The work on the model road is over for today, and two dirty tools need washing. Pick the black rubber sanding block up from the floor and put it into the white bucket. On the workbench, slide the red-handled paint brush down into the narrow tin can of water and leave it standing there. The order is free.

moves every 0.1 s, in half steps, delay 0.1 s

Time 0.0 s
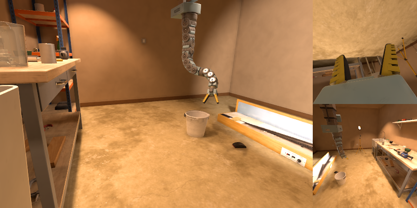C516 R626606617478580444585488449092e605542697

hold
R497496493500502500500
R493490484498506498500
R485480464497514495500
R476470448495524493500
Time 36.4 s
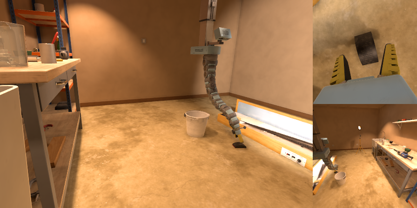C516 R727719658539592500501500400092e683637707

R509540498500498500500
R511550494500496500500
R509546494
R507536497
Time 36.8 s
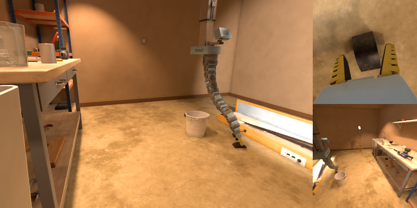C516 R729728658539592502503501400092e684637701

R504528501498500500500
R502520500e502494478
Re502498490
hold
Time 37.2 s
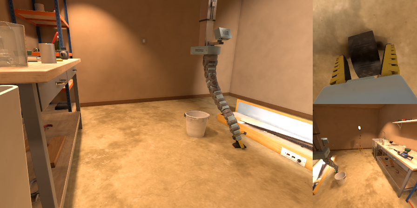C516 R730733657540592501503500400092e685634693

R499502504
R500502502500500500460
R500500500500500500460
R500500500502500500460
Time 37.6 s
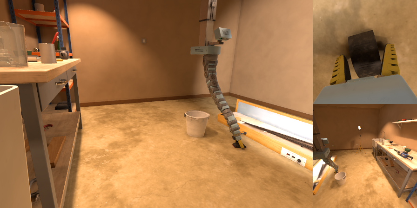C516 R730733657540592501503500400087e685634694

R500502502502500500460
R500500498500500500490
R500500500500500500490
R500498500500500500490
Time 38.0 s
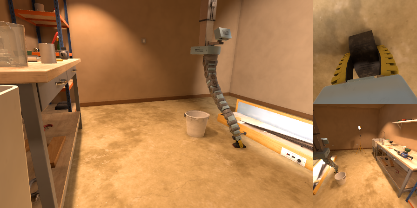C516 R730734658539592502503501400061e685634693

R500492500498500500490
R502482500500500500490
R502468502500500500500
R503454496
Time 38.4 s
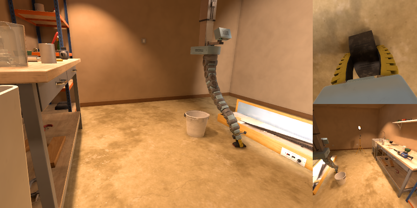C516 R730729658539592501503500400061e685636699

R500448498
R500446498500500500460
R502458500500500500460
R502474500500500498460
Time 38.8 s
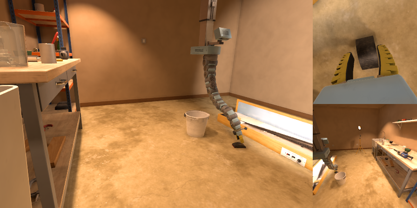C516 R730719658539592501503500400065e685637706

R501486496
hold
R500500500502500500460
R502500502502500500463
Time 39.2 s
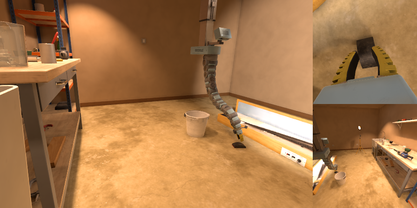C516 R730716657539592501503500400028e685636707

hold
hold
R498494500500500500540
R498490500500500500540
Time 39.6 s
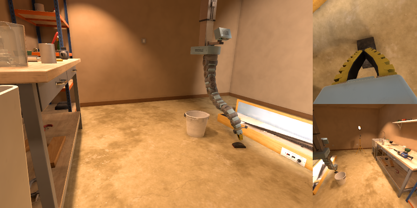C516 R730715658539592501503501400000e685636707

R498494502500500500540
R500500500500500500540
R500500500500500500540
R500500500500500500540
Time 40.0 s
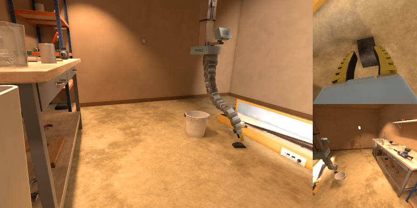C516 R730715658539592501503500400057e685636707

R500500500500500500524
hold
R500502500
R494512499500502500500
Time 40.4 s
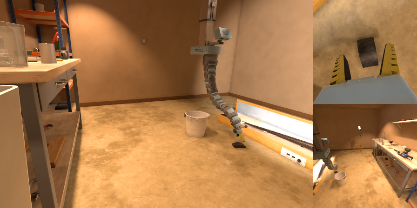C516 R730715658539592501503500400091e685636707

R490526498500504500500
R491548496500506500500
R493562495498506500500
R501556496
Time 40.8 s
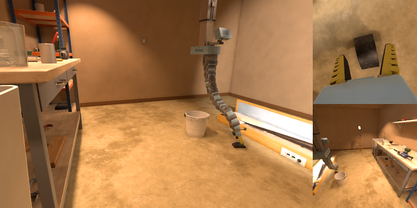C516 R728725657540592500499501400091e683637703

R506544501
R508532500
R504524501
R500512500
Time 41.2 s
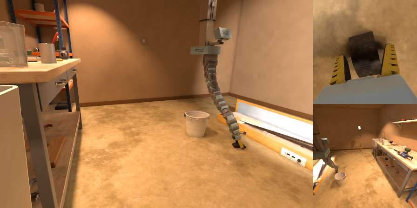C516 R729733657540592500499500400091e684636697

hold
hold
R499500504502500502460
R500500502500500500460
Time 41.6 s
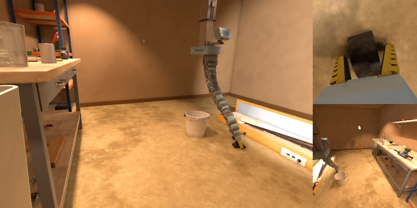C516 R729734657539592500498500400091e685635694

R500500500500500500460
hold
hold
hold
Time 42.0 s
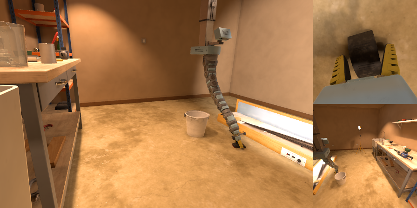C516 R729734657539592499498500400091e685635695

hold
R500500500500500500460
R500500500500500500490
R502500500500500500490
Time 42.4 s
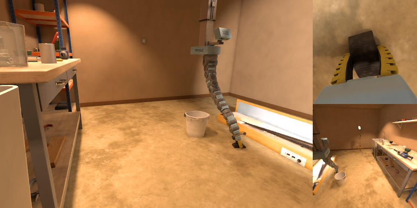C516 R729734657539592500498500400061e685635695

R502500500500500500490
R502500500500500500490
hold
R502492500
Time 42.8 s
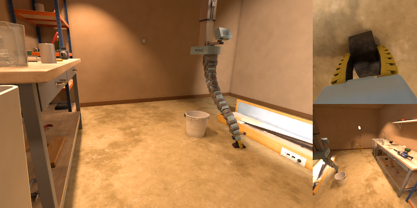C516 R729734657539592499498500400061e685635695

R502482500
R502466498
R500450498
R500444498e505498536
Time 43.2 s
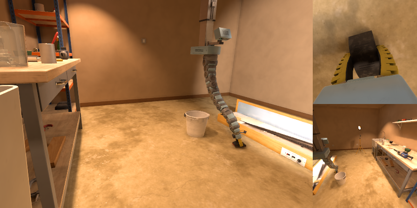C516 R729728657539592499498500400061e685637700

R500446498e509492526
R501458496
R501474496
R501486494
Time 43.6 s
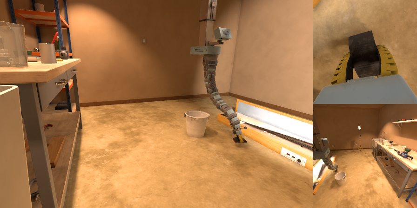C516 R729717657539592499498500400061e686636708

R500494498
hold
hold
hold
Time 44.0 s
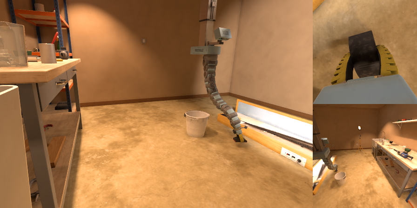C516 R729716657539592499498500400061e686636708

R498494500
R498486500e498488502
R500478500e498476498
R502470498e500468498
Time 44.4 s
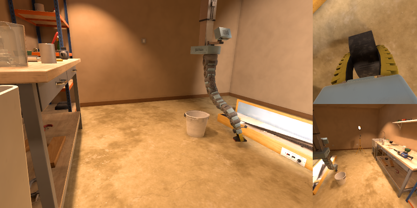C516 R729714657539592499498500400061e686633708

R502460500e502462500
R500452502e502458502
R498446500e501456504
R500454498e500458500
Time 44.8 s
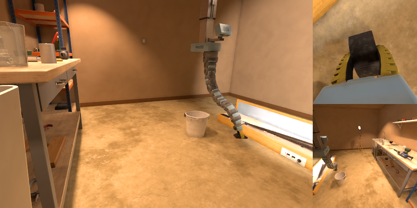C516 R729703657539592499498500400061e686624709

R500458498e500458498
R500456498e500458500
R500456500e500460500
R500460500e500460500
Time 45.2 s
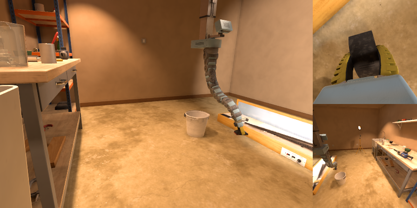C516 R729695657539592500498500400061e686617708

R500460498e500460500
R500460498e500460500
R500458500e500460500
R500460500e500460500
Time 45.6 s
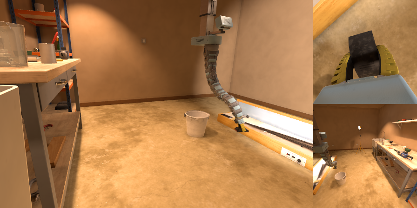C516 R729686657539592499498500400061e686608708

R500460500e500460500
R500460500e498460500
R500456500e500458500
R500456500e500458500
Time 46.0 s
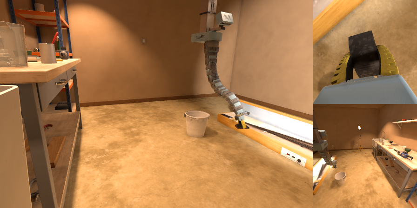C516 R729676657539592499498500400061e686597708

R500458498e500458500
R500458498e500460500
R500458500e500460500
R500460500e500460500
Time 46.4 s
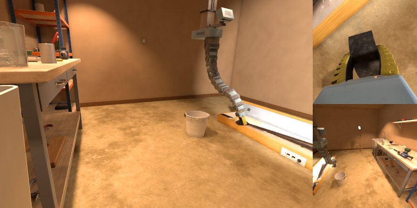C516 R729668657539592499498500400061e686590708

R500460500e500460500
R500460500e500460500
R500466500e498460498
R500474498e499464496
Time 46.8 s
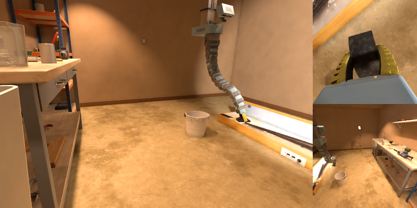C516 R729658657539592499498500400061e686579708

R500482500e500478498
hold
hold
hold
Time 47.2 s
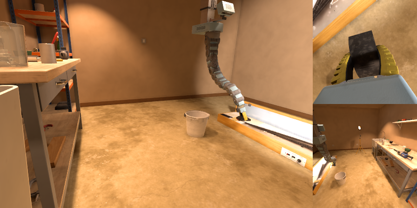C516 R729657657539592499498500400061e686576708

hold
hold
R488496508500502500500
R475496515502506502500
R453500533504514503500
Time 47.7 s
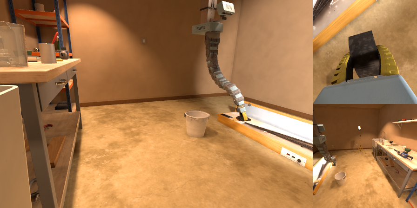C516 R727656658539592499497500400061e684577711

R435496542503520505500
R420498555505522507500
R415498559507524507500
R415498559507526505500
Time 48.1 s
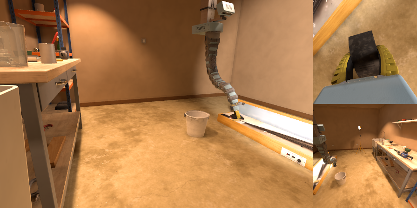C516 R711655669534594496482502402061e677580728

R413498558505526505500e473506574
R412500562505526507500
R413500560505526507500
R411498558505526507500
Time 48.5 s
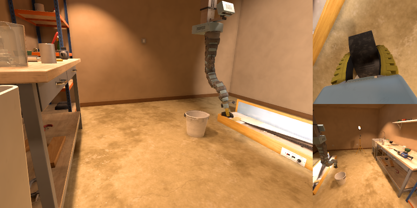C516 R694655681530595493464505407061e673581741

R411500560505526507500
R413500560503526505500
R411500560503526507500e482494558
R411500560503526507500e487494555
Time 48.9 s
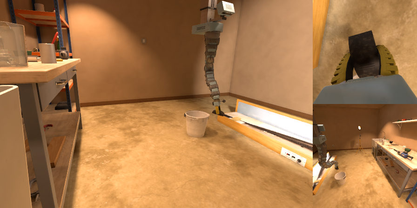C516 R674654694524596490446505416061e666581756

R413498560503526505500e486494552
R411498560503526505500
R410500562503526507500
R413502560501526506500
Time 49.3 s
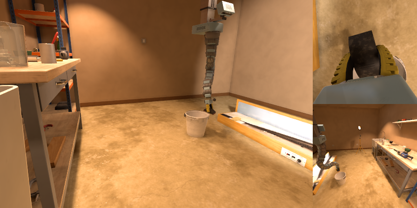C516 R654654707519597487430504428061e662579768

R413500558501526504500
R416498553499526504500
R423500548499524506500
R444500538501516504500e493494515
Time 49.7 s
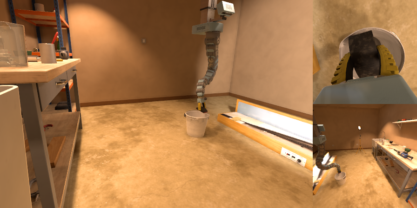C516 R635654720513598484418502443061e658578777

R463498523501510504500
R480498508500506502500
hold
hold
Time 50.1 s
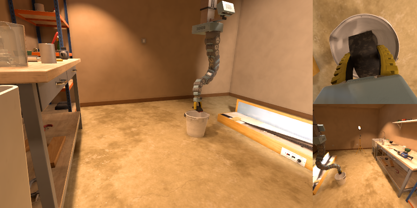C516 R627654726510598483413500451061e657577779

hold
hold
R500506500e500506500
R500516500e500518500
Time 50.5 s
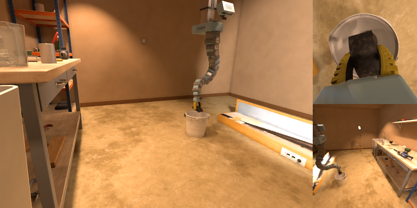C516 R627654726510598483413500451061e657577779

R500528500e500530500
R498540500e500538500
R498550500e498544500
R500548500e500544500
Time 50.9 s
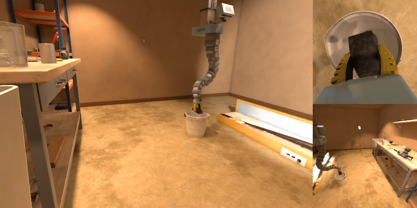C516 R627661726510598483413500451061e656583779

R502540502e502540500
R500536500e502536502
R498534500e500536500
R498534500e500536500
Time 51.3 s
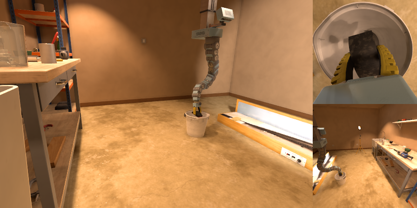C516 R627672726510598483413500451061e656595779

R502534500e500536502
R502534500e502538502
R500538500e500540500
R498540500e500540500
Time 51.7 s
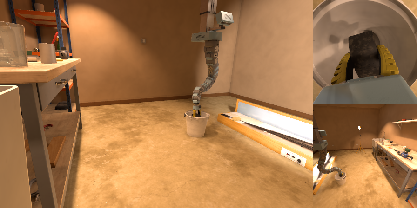C516 R627680726510598483413500451061e656603779

R498538500e500540500
R500532500e502538500
R502522500e504530501
Re502514500
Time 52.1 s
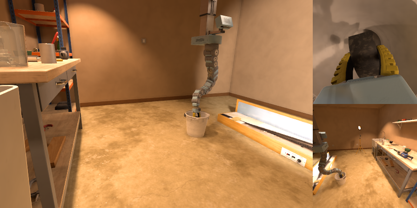C516 R626688726510598483413500451061e656610779

hold
hold
hold
hold
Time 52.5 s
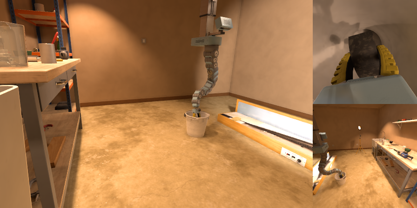C516 R627689726510598483413500451061e657612779

R500512500
R500528502
R499552504502500502500
R501572504
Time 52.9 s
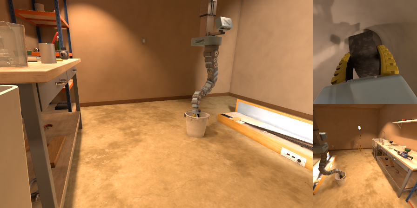C516 R627693726510598483413501451061e656613779

R503580505
R502580502
R500578502e495530475
R500574500
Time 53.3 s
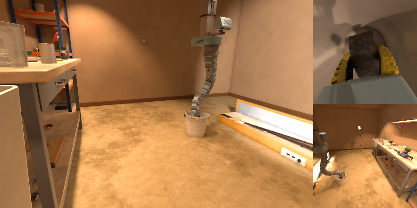C516 R627711727510598484413501451061e653620776

R504562501
R502546502
R499532504
R500524502
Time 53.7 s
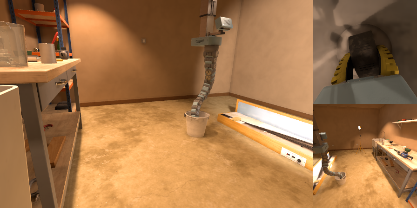C516 R627726727510598483413500451061e650625770

R502520502
R500516498
hold
hold
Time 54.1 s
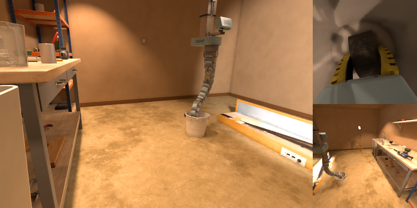C516 R627731728510598483413500451061e648627768

R501504494
hold
R501504496502502500524
hold
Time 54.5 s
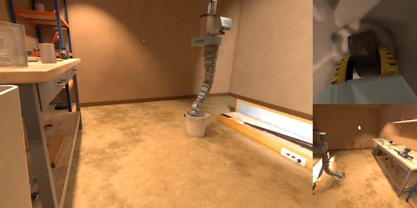C516 R627731727510598483413500451061e648627768

R500502498502500502500
hold
R502498502
R500490498
